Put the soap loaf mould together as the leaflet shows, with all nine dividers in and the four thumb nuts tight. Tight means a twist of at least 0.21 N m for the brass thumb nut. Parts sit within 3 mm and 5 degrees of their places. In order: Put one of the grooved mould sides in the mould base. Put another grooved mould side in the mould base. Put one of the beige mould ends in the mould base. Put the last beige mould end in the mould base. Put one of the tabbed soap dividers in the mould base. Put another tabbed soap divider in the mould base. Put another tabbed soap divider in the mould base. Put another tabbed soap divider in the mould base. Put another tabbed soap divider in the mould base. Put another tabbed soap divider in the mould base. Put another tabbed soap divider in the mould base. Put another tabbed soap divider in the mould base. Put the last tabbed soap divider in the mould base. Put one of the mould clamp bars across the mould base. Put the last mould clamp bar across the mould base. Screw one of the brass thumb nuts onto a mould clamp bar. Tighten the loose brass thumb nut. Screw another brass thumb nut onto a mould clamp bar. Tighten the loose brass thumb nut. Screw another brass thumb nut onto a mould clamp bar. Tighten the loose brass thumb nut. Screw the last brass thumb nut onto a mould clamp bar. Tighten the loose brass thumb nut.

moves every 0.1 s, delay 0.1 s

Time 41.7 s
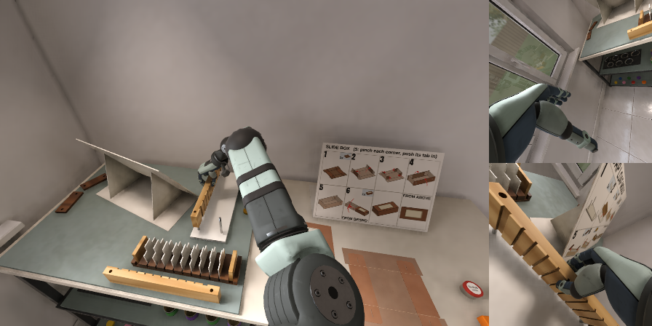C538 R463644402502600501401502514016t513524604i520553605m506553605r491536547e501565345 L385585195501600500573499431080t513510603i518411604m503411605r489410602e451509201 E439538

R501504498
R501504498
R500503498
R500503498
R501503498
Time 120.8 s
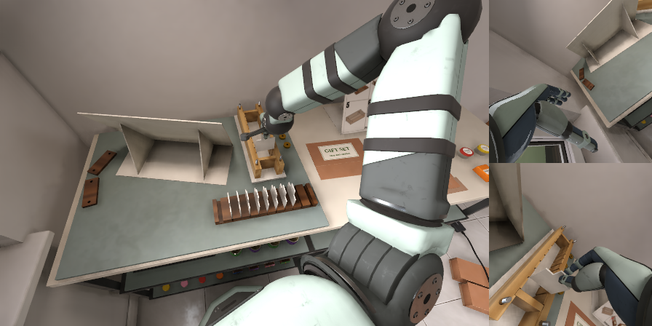C553 R517623372507599513491488599000t514534605i514544606m505538552r492536546e552525318 L383580260500600500529499404080t513510603i518411604m503411605r489410602e445504232 E469553

R501500499
hold
hold
R500499499
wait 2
R500500499500499500500
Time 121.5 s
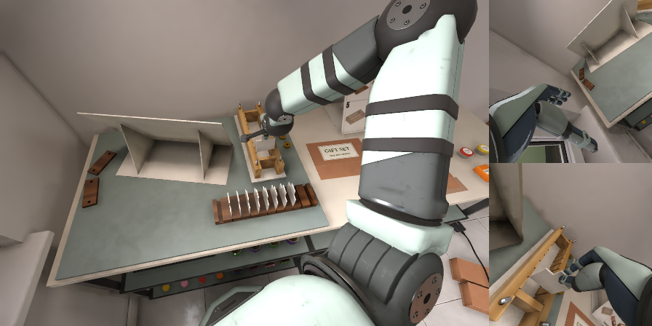C553 R517624372507599514491487599000t514534605i514544606m505538552r492536546e552525318 L383580260500600500529500404080t513510603i518411604m503411605r489410602e445504232 E469553

R500500499499499500500
R500501499499499500500
R499502499
R499503499
R499502499
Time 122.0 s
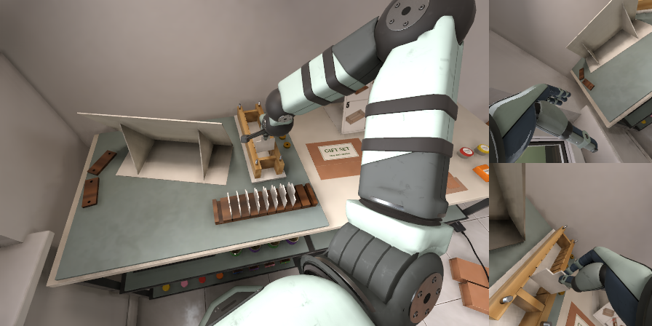C553 R517625372507599513490488599000t514534605i514544606m505538552r492536546e552526318 L383580260500600500529500404080t513510603i518411604m503411605r489410602e445504233 E469553

R499501499
R499502498
R500503498
R501503499
R501502499
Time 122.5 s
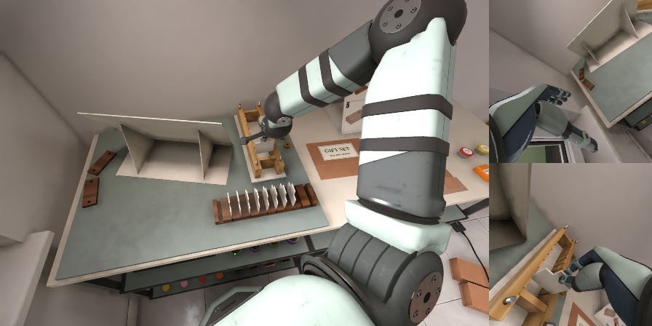C553 R517626372507599513490488599000t514534605i514544606m505538552r492536546e551527319 L383580260500600500529500404080t513510603i518411604m503411605r489410602e445504233 E469553

hold
hold
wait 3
R501507500500500501500
R502515500500500502500
R503519500500500503500
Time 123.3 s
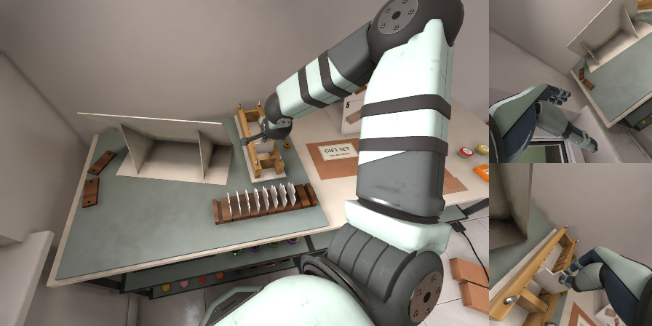C553 R517629372507599513490488599000t514534605i514544606m505538552r492536546e551529321 L383580260500600500529500404080t513510603i518411604m503411605r489410602e445504233 E469553

R503519500500500503500
R503519499499500503500
R503518499499500503500
R502512499
R501506499
